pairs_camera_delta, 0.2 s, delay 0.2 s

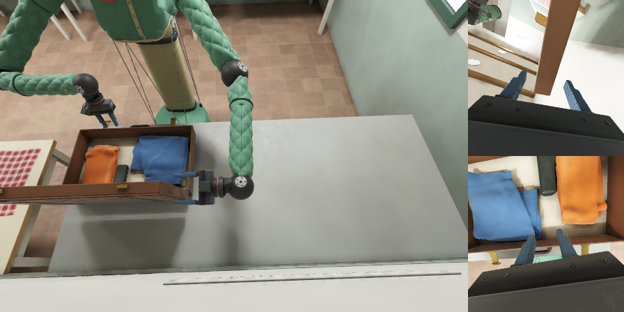R -596 -154 1052, 7 68 73, -99 14 -4, 42. L -186 108 717, -100 4 0, 4 97 -24, 75. Base. Camera 1894, -2 -43 -90

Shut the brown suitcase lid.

R: position x=+18 y=-21 z=+28 rotation rx=-12.3 ry=+0.3 rz=-5.1 grip=-18 | L: position x=-11 y=+1 z=+0 rotation rx=+0.3 ry=+0.4 rz=-0.1 grip=-4 | base forward=+0 left=+0 turn_left=+0.0
